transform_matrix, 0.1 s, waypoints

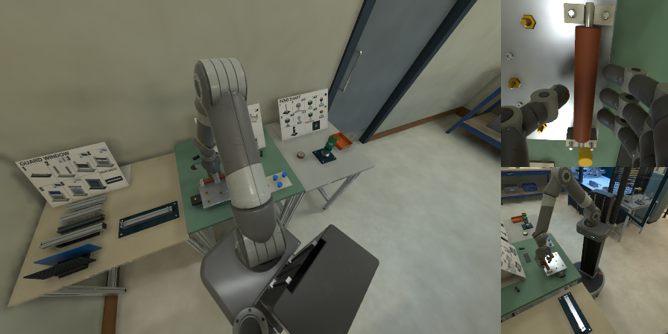R 509 -137 82, -1 -1 -100, 91 -41 0, 35, tips 0 -30 175, 30 28 178, 0 28 178, -30 28 178. Base. Head -45 53. Camera -7 103 883, 42 -43 -80, -71 -70 0
matrix: 0.411 0.912 -0.007 0.509 0.912 -0.411 -0.011 -0.137 -0.013 -0.001 -1.000 0.082; gripper: 0.035; thumb: 0.000 -0.030 0.175; index: 0.030 0.028 0.178; middle: 0.000 0.028 0.178; ring: -0.030 0.028 0.178
base: 0.000 0.000 0.000
head: -0.792 0.925

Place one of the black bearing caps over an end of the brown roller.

matrix: 0.410 0.912 -0.006 0.531 0.912 -0.410 -0.011 -0.140 -0.013 -0.001 -1.000 0.119
base: 0.000 0.000 -0.001
head: -0.786 0.925
